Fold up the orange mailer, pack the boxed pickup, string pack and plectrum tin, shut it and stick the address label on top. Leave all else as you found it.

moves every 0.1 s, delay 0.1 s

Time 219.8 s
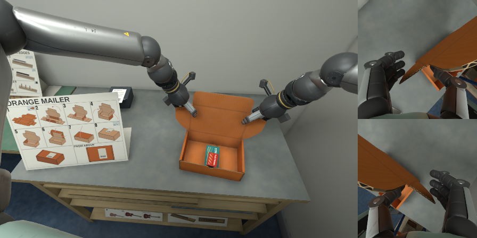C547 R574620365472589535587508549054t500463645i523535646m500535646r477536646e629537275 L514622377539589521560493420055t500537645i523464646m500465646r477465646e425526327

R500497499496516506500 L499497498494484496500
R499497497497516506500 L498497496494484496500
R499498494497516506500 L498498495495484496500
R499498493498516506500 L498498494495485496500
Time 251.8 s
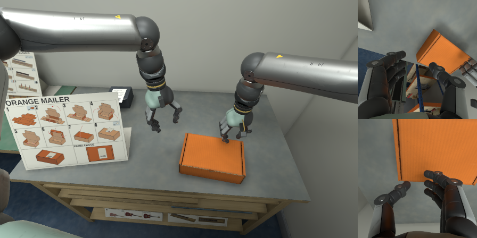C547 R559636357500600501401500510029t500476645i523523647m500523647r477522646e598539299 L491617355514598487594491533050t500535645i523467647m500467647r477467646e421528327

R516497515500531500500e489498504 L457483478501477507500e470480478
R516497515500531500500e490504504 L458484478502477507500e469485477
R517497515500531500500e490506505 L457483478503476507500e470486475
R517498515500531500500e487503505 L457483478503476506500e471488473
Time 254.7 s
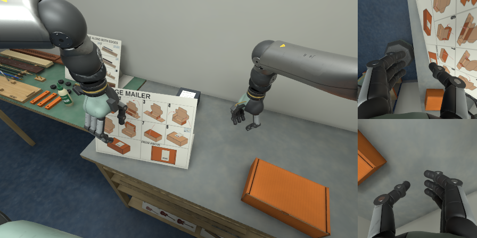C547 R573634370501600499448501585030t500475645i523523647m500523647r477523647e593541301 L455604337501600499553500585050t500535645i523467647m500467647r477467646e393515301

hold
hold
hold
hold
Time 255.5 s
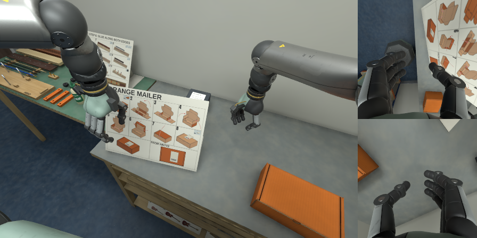C547 R572634371500600499448500585030t500475645i523523647m500523647r477523647e592542302 L454603337500600499553500585050t500535645i523467647m500467647r477467646e392515302

R500500500502500501500
R491502511512502505500
R481504522523503511500
R476508528529503514500
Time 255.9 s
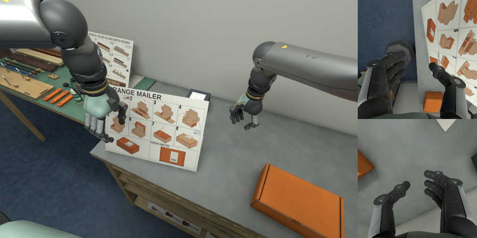C547 R570635374497600507449493586030t500475645i523523647m500523647r477523647e595542301 L454603337500600499553500585050t500535645i523467647m500467647r477467646e392515302

R474513529530502515500
R474516531530502516500
R474515532530502516500e520541484
R473511531530503516500e509543489
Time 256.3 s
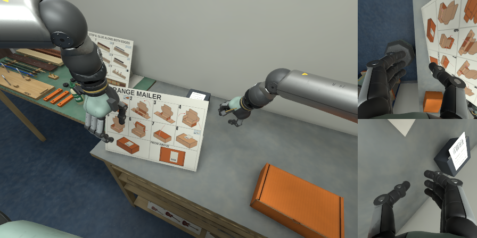C547 R558640388478585548458447574030t500475645i523523647m500523647r477523647e612555293 L454603337500600500553500585050t500535645i523467647m500467647r477467646e391515302

R470508529529503516500
R465505524529502516500
R462503518528502516500
R476501509518501510500
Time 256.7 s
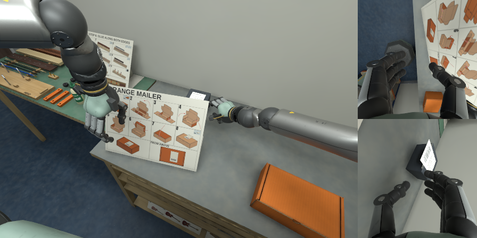C547 R544643402464551578477414545030t500475645i523523647m500523647r477523647e612574289 L454603337500600500553500585050t500535645i523467647m500467647r477467646e391515302

R492499502508500504500
hold
R500500498
hold
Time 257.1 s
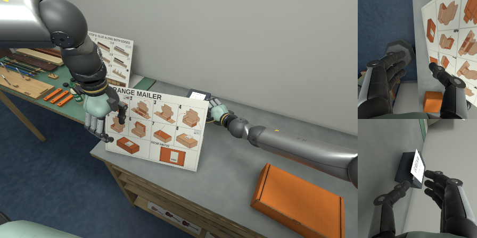C547 R539643405461534585486406531030t500475645i523523647m500523647r477523647e608583288 L454603337500600500553500585050t500535645i523467647m500467647r477467646e392515302

hold
R500500499
R500500499
hold
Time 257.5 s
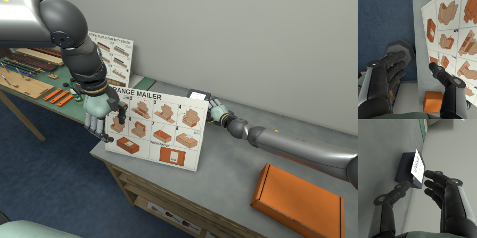C547 R538643405460534585486406531030t500475645i523523647m500523647r477523647e608584288 L454603337500600499553500585050t500535645i523467647m500467647r477467646e391515302

hold
R496510505e485505507
R491520511
R487518513500499500500
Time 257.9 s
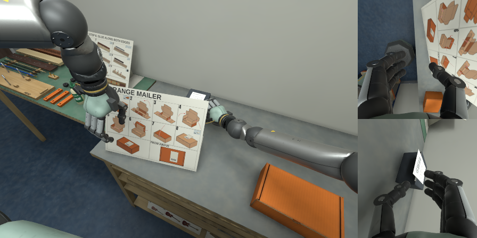C547 R537647407460534585486406531030t500475645i523523647m500523647r477523647e605584290 L454603337500600500553500585050t500535645i523467647m500467647r477467646e391515302

R488510512
R489504511
R490501509
R494498505
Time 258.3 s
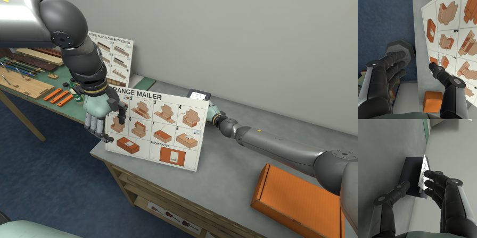C547 R531651413460534585486406531030t500475645i523523647m500523647r477523647e595589293 L454603337500600499553500585050t500535645i523467647m500467647r477467646e392515302

hold
hold
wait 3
R502498499
hold
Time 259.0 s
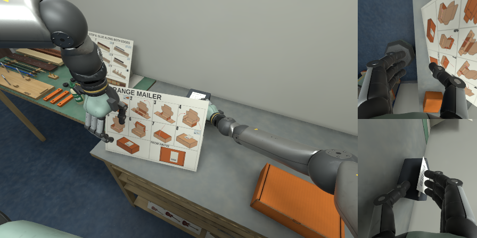C547 R530651414460534585486406531030t500475645i523523647m500523647r477523647e592589294 L454603337500600499553500585050t500535645i523467647m500467647r477467646e392515302

hold
hold
R500497498t500504500i500496500m500496500r500497500
R500496498t500505500i500495500m500495500r500495500
R501495498t500505500i500495500m500495500r500495500
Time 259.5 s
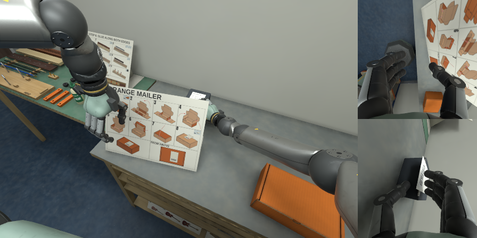C547 R531651414460534585486406531029t500475645i523523647m500522647r477522647e592589293 L454603337500600499553500585050t500535645i523467647m500467647r477467646e392515302

R501495498t500505500i500495500m500495500r500495500
Rt500505500i500495500m500495500r500495500
Rt500505500i500495500m500495500r500495500
Rt500505500i500495500m500495500r500495500
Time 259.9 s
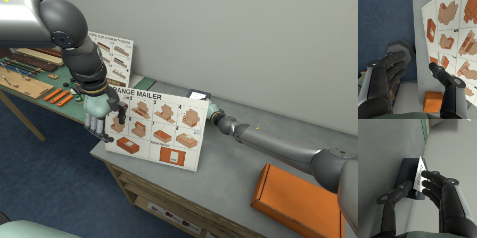C547 R531649414460534585486406531017t500481645i523516647m500516647r477516647e593588294 L454603337500600499553500585050t500535645i523467647m500467647r477467646e392515302

Rt500505500i500495500m500495500r500495500
Rt500505500i500495500m500495500r500495500
Rt500505500i500495500m500495500r500495500
Rt500505500i500495500m500494500r500495500
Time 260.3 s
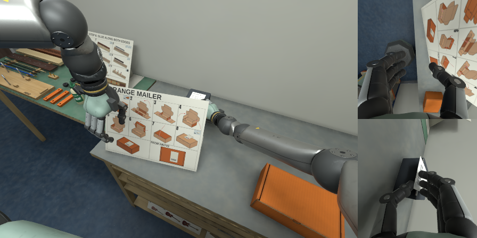C547 R531650414460534585486406531006t500487645i523511647m500511647r477511647e593588293 L454603337500600499553500585050t500535645i523467647m500467647r477467646e392515302

Rt500505500i500495500m500495500r500495500
Rt500505500m500499500
R500498499t500509495i500495497m500495497r500495497
R500492498t500518490i500490495m500490495r500490495
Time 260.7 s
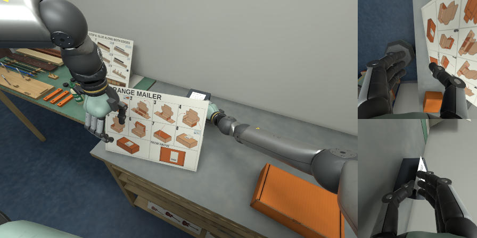C547 R531650414460534585486406531000t500489646i523507648m500507648r477507648e593588294 L454603337500600500553500585050t500535645i523467647m500467647r477467646e391515302

R500486498t500525484i500486492m500485492r500486492
R502481496t500523486i500487494e509487502
R505475495t500522487r500487494e513483502
R509471497i500491496m500486493
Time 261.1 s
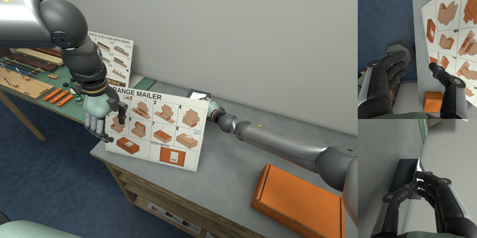C547 R531645413460534585486406531000t500494643i523503645m500506646r477504645e596585293 L454603337500600499553500585050t500535645i523467647m500467647r477467646e392515302

R511472497i500494498m500485493r500491497
R515471496m500483492r500492497
R516474495
R510483496
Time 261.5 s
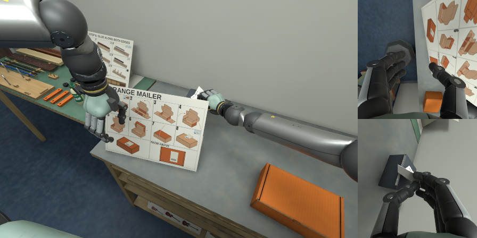C547 R535632412460534585486406531000t500495643i523500644m500507647r477501644e605577292 L454603337500600499553500585050t500535645i523467647m500467647r477467646e392515302

hold
hold
R501499500
R503498498i500496499m500482491r500493497
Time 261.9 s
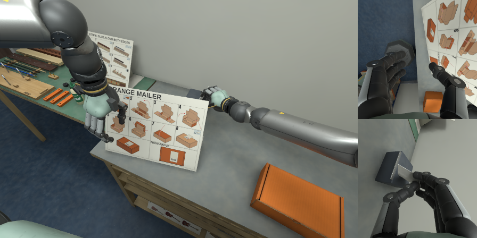C547 R538628411460534585486406531000t500494643i523500644m500507647r477501644e608575291 L454603337500600499553500585050t500535645i523467647m500467647r477467646e391515302

R514492492e511493495
R525485486500501502500e522490488
R526484481500503509500e525497483 L501499498
R521488478500504515500
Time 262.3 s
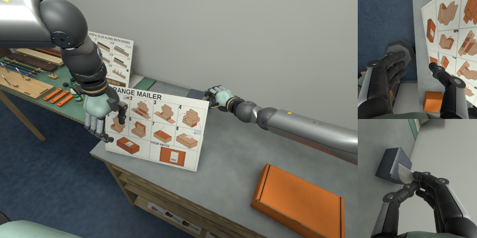C547 R543625409460534585487406531000t500494643i523500644m500507647r477501644e614573288 L454603337500600499553500585050t500535645i523467647m500467647r477467646e392515302

R516491476500506519500m500481490
R514492475500507522500
R512492475501507522500
R512491474501507522500
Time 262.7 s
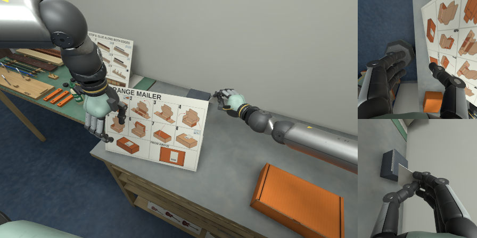C547 R551621399460523589516406532000t500494643i523500644m500507647r477501644e624577278 L454603337500600499553500585050t500535645i523467647m500467647r477467646e391515302

R512491474501507523500e511514478
R512492476501507521500
R507495485500504513500
R502498495500501505500
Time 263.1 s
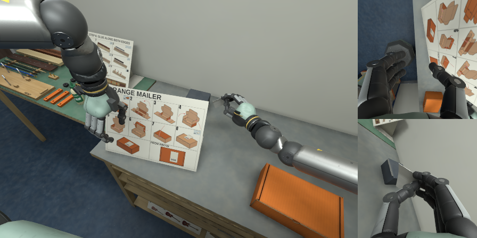C547 R556617388464510593549417528000t500494643i523500644m500507647r477501644e629584267 L454604337500600499553500585050t500535645i523467647m500467647r477467646e391515302

Ri500497498m500480489
hold
hold
hold
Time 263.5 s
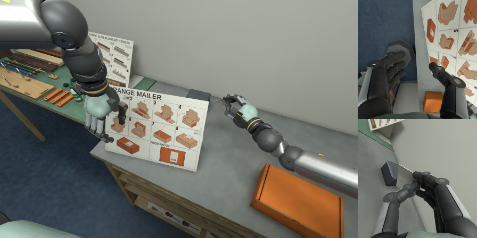C547 R557617387465508593553419527000t500494643i523500644m500506647r477501644e630585266 L454604338500600499553500585050t500535645i523467647m500467647r477467646e391515302

hold
R499500498i500498499r500494497
hold
hold
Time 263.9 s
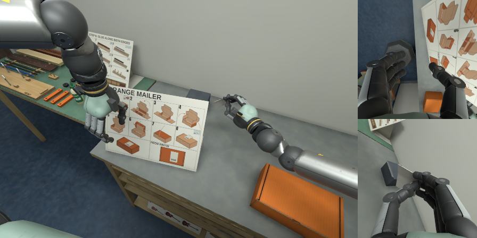C547 R557617387465508593552419527000t500495643i523500644m500507647r477501644e630585266 L454604338500600500553500585050t500535645i523467647m500467647r477467646e391515303

Ri500498500m500479488r500494498
R500499499
B499500497
B497499487
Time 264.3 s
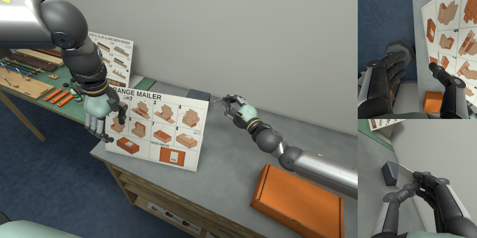C547 R557617387465508593552419527000t500495643i523500644m500506647r477501645e630585266 L454604338500600499553500585050t500535645i523467647m500467647r477467646e391515302

B495498473
B492497460
B490496448
B488495439
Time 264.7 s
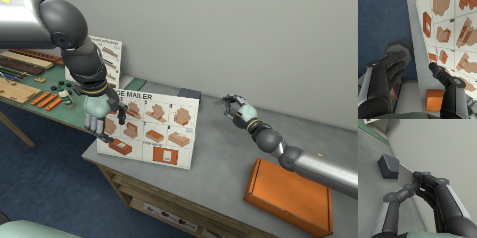C547 R557617387465509593552419527000t500495643i523500645m500506647r477501645e630585266 L454604337500600499553500585050t500535645i523467647m500467647r477467646e392515302

B486495432
Rm500478487r500495498 B485495428
B486495427
B486495429
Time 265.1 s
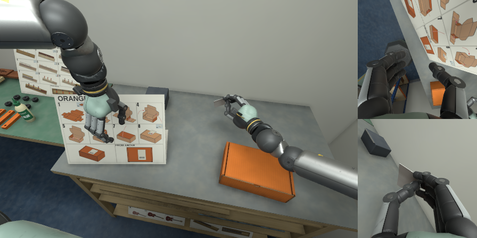C547 R556617387465508593552419527000t500495643i523500645m500506647r477501645e629585266 L454604337500600499553500585050t500535645i523467647m500467647r477467646e391515302

B487496434
B489496442
B491496452
B493497465
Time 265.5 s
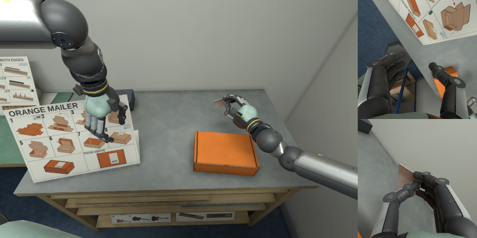C547 R556617387464508593552419527000t500495643i523500645m500506647r477501645e629585266 L454604338500600500553500585050t500535645i523467647m500467647r477467646e391515303

B496499478
hold
hold
Ri500499500m500477486
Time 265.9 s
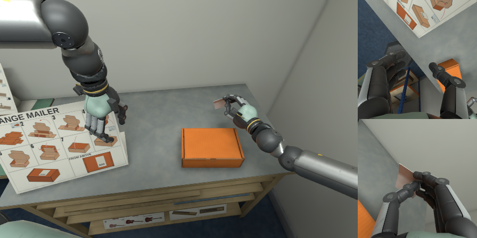C547 R556617387464508593553419527000t500495643i523500645m500506647r477501645e629585267 L454603338500600500553500585050t500535645i523467647m500467647r477467646e391515303

hold
hold
R500499496 L504500500
R497500488501501504500 L518507511502496500500
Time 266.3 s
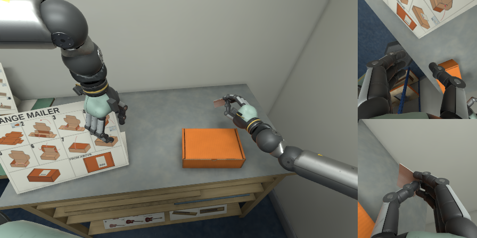C547 R557617387465508593552419527000t500495643i523500645m500506647r477501645e630585266 L454604337500600499553500585050t500535645i523467647m500467647r477467646e391515302

R494501479502502507500 L534514523503491500500
R493502475503503508500 L542517528504489500500
R493502475503503508500 L544517528505490499500
R492501474503502509500e497514491 L542517527505490499500e543502527
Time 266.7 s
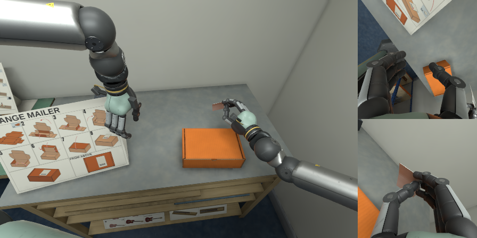C547 R554618380466503594560423524000t500495643i523500645m500506647r477501645e630589262 L466609346500600503543498590050t500535645i523467647m500467647r477467646e404514312

R491500473504502509500e496513492 L541517527505490499500e545504524
R491501473504502508500 L541517527505490498500
R492502475503503508500t500520489m500476485 L542517528505489498500
R492501475503503508500 L541517528505489498500
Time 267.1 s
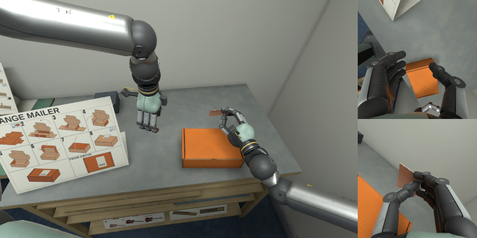C547 R550619369470495595570431519000t500495643i523500645m500506647r477501645e629596258 L485617359500600509529491595050t500535645i523467647m500467647r477467646e423517323

R491501475503502508500 L541516527505490498500
R490501474503502509500 L541517528505490498500
R492501476503503508500e491515494 L541517528505490498500
R495501485502502505500 L541516527504490498500
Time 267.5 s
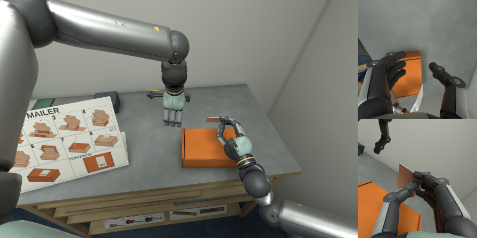C547 R547619358474488596579440513000t500495643i523500645m500506647r477501645e625603253 L503626372500599515513485598050t500535645i523467647m500467647r477467646e443524330

L538515525504491498500
L523509516503494498500
L506502505502498499500
hold
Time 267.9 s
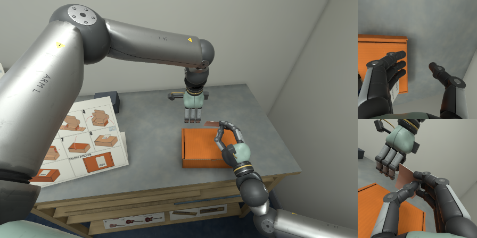C547 R546620354477485596582443511000t500495643i523500645m500506647r477501645e623606252 L518632382499598520500480598050t500535645i523467647m500467647r477467646e460532332

hold
Ri500500501m500475484r500496499
hold
L500499501
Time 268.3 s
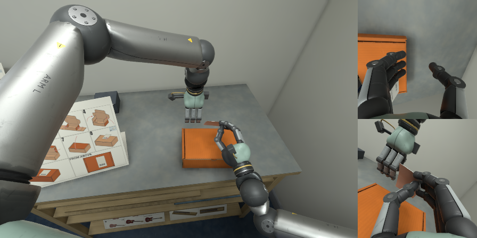C547 R546620354477485596582443511000t500495643i523500645m500506647r477501645e624606252 L519632383500598521500479598050t500535645i523467647m500467647r477467646e460532332

R500499500 L499499501
R499499500 L499500500
hold
L499499499
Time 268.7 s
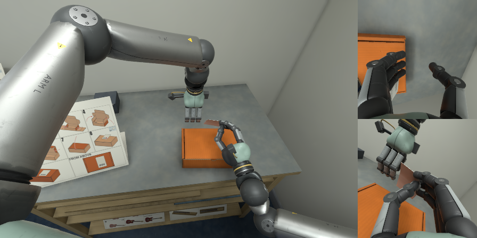C547 R546620355477485596582443511000t500495643i523501646m500507647r477502646e624606252 L519632383500598521500479598050t500535645i523467647m500467647r477467646e460532332

hold
R500503500500498499500
R500513501500495496500 L498499499500499502500
R501521501500492495500
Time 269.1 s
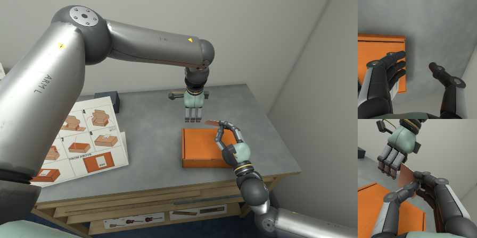C547 R546621355474485596581442513000t500495643i523501646m500507647r477502646e624605252 L519632383499598521500479598050t500535645i523467647m500467647r477467646e460532332

R501523500500492495500 L499499499500500501500
R501520499499493495500 L503501499499500500500
R499516495497496497500 L514505498498500500500
R499513491496499499500 L524508498497500500500
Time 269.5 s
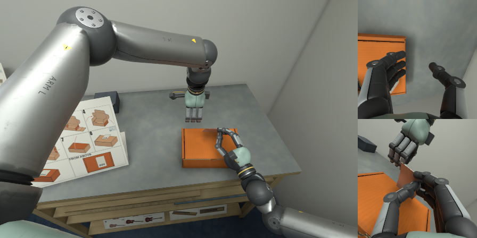C547 R546631355463489592574437522000t500495643i523501646m500507647r477502646e626603251 L520633383498598519499481598050t500535645i523467647m500467647r477467646e463532332

R500512491496500500500t500519489i500499499m500474483e502499499 L528509498497500500500
R500511492495500500500 L527509497497500500500
R499510493494500500500 L523510496497500500500
R498509493495500500500 L520510494497500500500
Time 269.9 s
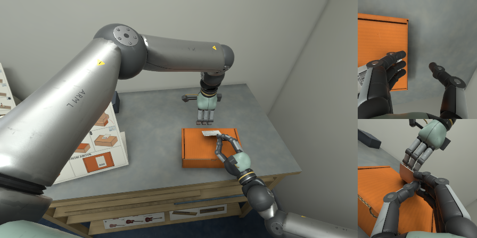C547 R546637352463495593574438526000t500495643i523500645m500507646r477502646e627603250 L532637383497599514500486599050t500535645i523467647m500467647r477467646e476538329

L517511492497500500500
L512509493498500499500
Ri500500501r500495497 L505504495499500499500
L500500498
